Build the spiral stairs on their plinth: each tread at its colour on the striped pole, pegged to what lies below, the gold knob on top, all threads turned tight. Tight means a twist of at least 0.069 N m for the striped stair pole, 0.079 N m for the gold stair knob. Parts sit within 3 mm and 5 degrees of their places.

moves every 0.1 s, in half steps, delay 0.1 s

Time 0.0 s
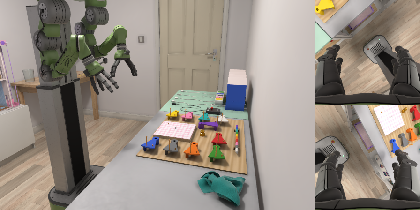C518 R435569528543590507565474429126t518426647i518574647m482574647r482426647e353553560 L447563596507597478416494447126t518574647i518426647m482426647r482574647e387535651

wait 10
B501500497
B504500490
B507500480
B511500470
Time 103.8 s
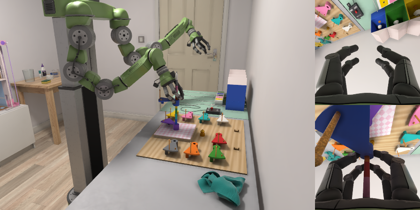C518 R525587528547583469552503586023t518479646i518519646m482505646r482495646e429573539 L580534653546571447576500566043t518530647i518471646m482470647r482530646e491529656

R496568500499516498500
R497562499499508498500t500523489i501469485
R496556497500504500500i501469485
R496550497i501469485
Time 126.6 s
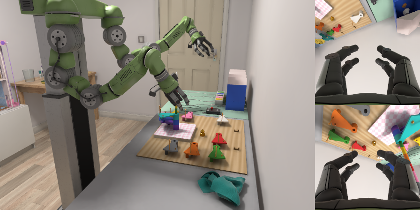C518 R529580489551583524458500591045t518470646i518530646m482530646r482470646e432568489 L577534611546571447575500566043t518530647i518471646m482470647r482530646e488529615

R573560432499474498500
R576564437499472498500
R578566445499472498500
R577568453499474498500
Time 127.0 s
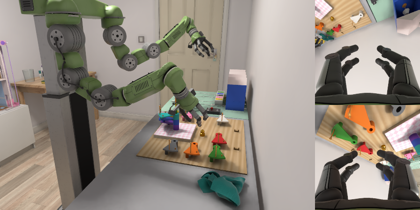C518 R545594475545582535440499580045t518470646i518530646m482530646r482470646e448565479 L577534611546571447575500566043t518530647i518471646m482470647r482530646e488529615

R569566463499476498500
R558560478499480498500
R540548491499486498500
R523534502497492499500
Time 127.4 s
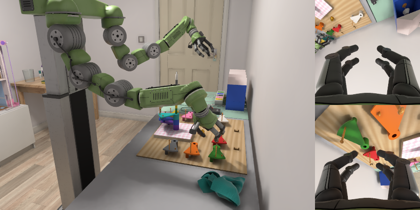C518 R558607470539582543428499569045t518470646i518530646m482530646r482470646e462558472 L577534611546571447575500566043t518530647i518471646m482470647r482530646e488529615

R510518506497496499500
hold
hold
hold
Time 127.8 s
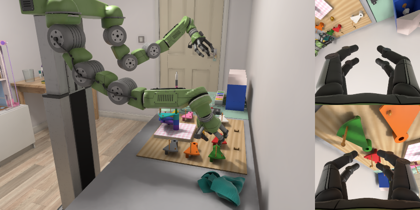C518 R560609470538582542426500568045t518470646i518530646m482530646r482470646e463557472 L576534612546571447575500566043t518530647i518471646m482470647r482530646e488529615

hold
hold
R508518512
R518536522499500498500
R519542524
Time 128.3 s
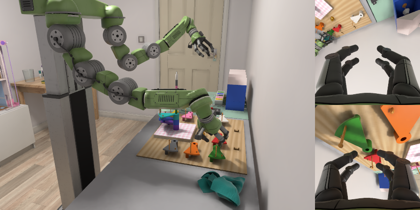C518 R562613473539582542426500568045t518470646i518530646m482530646r482470646e465556473 L577534611546571447575500566043t518530647i518471646m482470647r482530646e488529615

R517538521
R513530516
R508522512
R504512507
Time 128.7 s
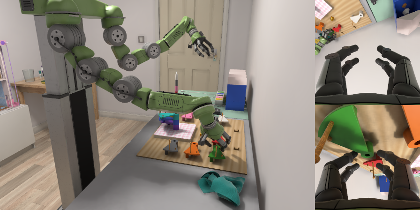C518 R566621477539582542426500568045t518470646i518530646m482530646r482470646e469555474 L577534611546571447575500566043t518530647i518471646m482470647r482530646e488529615

hold
hold
Rt500502500i500498500m500498500r500502500
Rt500504500i500495500m500495500r500505500
Rt500504500
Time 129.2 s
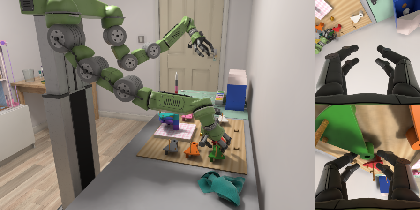C518 R566621477539582542426500568041t518471646i518529646m482528646r482472646e469554474 L577534611546571447575500566043t518530647i518471646m482470647r482530646e488529615

Rt500504500i500495500m500495500r500505500
Rt500504500i500496500m500495500r500505500
Rt500504500i500496500
Rt500504500i500496500m500496500r500505500
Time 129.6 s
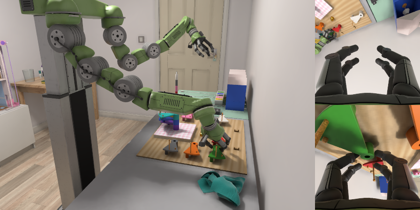C518 R566621477539582542426500568031t518477646i518523646m482522646r482478646e469554474 L577534611546571447575500566043t518530647i518471646m482470647r482530646e488529615

Rt500504500i500496500m500496500r500504500
Rt500504500i500495500m500496500r500504500
Rt500499500i500501500m500496500r500505500
Rm500496500
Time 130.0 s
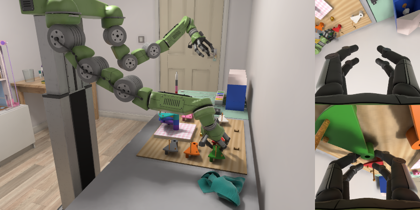C518 R566621477539582542426500568027t518479647i518522647m482518646r482482646e469554474 L577534611546571447575500566043t518530647i518471646m482470647r482530646e488529615

Rm500496500r500505500
Rm500496500r500505500
Rm500496500
Rm500496500r500505500
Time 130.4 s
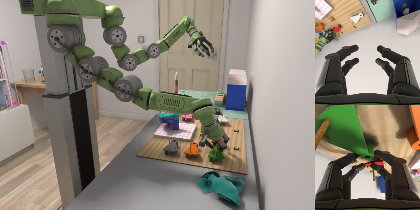C518 R566621477539582542426500568030t518477646i518523647m482513646r482488646e469554474 L577534611546571447575500566043t518530647i518471646m482470647r482530646e488529615

Rm500495500r500505500
Rm500495500r500505500
Rm500495500r500505500
Rm500495500r500504500
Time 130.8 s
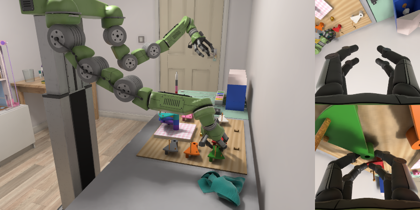C518 R566621477539582542426500568030t518477646i518523647m482508647r482493647e469554474 L577534611546571447575500566043t518530647i518471646m482470647r482530646e488529615

Rt500504499i500494498m500495497r500506497
Rt500513495i500480493m500482490r500518490
Rt500501501i500499501m500497500r500502500
Rt500507498i500489497m500487495r500512495
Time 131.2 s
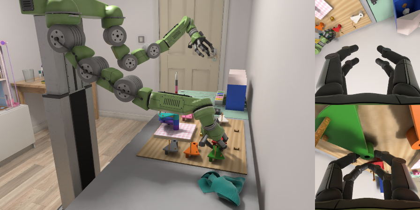C518 R566621477539582542426500568026t518479646i518521646m482507646r482495646e469554474 L577534611546571447575500566043t518530647i518471646m482470647r482530646e488529615

Rt500516494i500477491m500476487r500524487
Rt500523489i500467483m500468478r500533477
Ri500468484r500532478
Rt500523490i500468484m500468479r500533478
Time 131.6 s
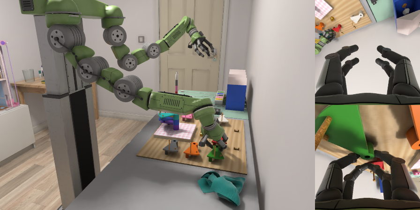C518 R566621477539582542426500568023t518481645i518520646m482505646r482496646e469554474 L577534611546571447575500566043t518530647i518471646m482470647r482530646e488529615

hold
hold
R497480499
R496462497500502500500
R495452494500508500500
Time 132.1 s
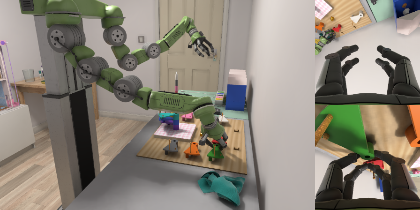C518 R566617477539582542427501568023t518481646i518520646m482505646r482496646e468555475 L577534611546571447576500566043t518530647i518471646m482470647r482530646e488529615

R491450491500516500500
R487444488500522500500
R487442487500526500500
R485430487500530500500
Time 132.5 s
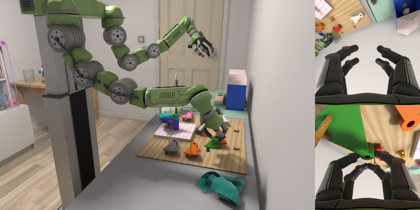C518 R564606474545582535438501579023t518481646i518520646m482505646r482496646e462558477 L577534611546571446576500566043t518530647i518471646m482470647r482530646e488529615

R481418489502534499500
R476406496500536500500
R470398506501536502500e479500521
R463398525501532502500e485498523
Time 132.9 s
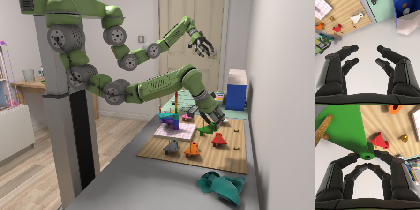C518 R560586473553582521462501592023t518481646i518520646m482505646r482496646e456560480 L577534611546571447576500566043t518530647i518471646m482470647r482530646e488529615

R460404545500524500500
R457410562500514500500
R456420573
R455426580501498502500
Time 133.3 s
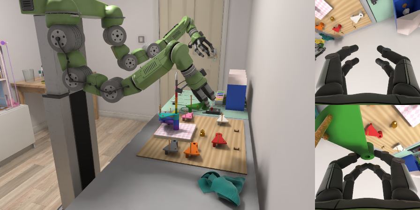C518 R551567485556582514474501597023t518481646i518520646m482505646r482496646e452558487 L577534612546571447576500566043t518530647i518471646m482470647r482530646e488529615

R454428583501492502500
R454428583501486502500
R453430581501482502500
R453430581501480502500
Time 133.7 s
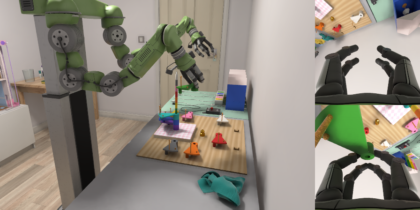C518 R541551503554582518467501594023t518481646i518520646m482505646r482496646e450552494 L577534612546571447576500566043t518530647i518471646m482470647r482530646e488529615

R454430579501480502500
R457436571501482502500
R460444567501482502500
R458452568501480502500
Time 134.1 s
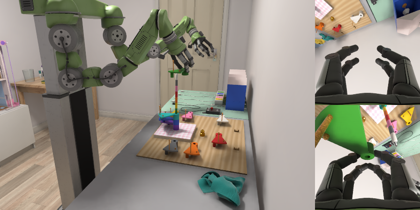C518 R532538519551582525455501589023t518481646i518520646m482505646r482496646e448543499 L577534612546571447576500566043t518530647i518471646m482470647r482530646e488529615

R456460569501480502500
R467488550500486500500
R480514528
R489516510
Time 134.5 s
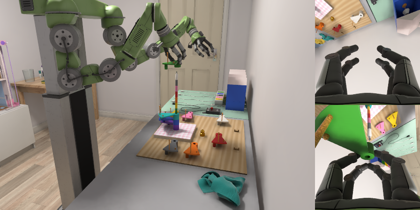C518 R526535530549582530447501585023t518481646i518520646m482505646r482496646e445541503 L576534612546571447576500566043t518530647i518471646m482470647r482530646e488529615

hold
R497502499501500502500
R497500499
hold
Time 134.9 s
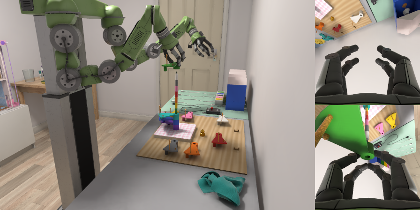C518 R525536531548583530447500584023t518481646i518520646m482505646r482496646e445542503 L577534611546571447576500566043t518530647i518471646m482470647r482530646e488529615

R497500499
R499510498499500503500
R499522498500500504500
R499528498
R496528497
